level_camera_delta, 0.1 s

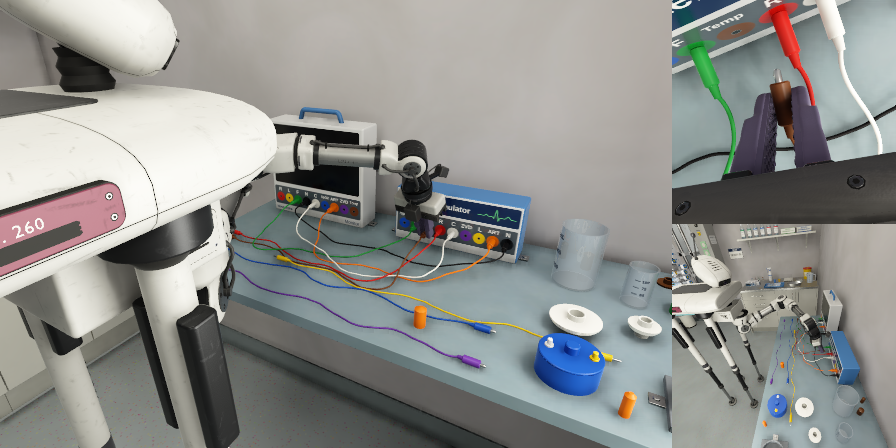R 212 466 956, 25 92 31, 77 0 -64, 13. Base. Camera 535, -1 42 91, 100 2 0

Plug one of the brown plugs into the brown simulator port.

R498510522501487501487 B500500500
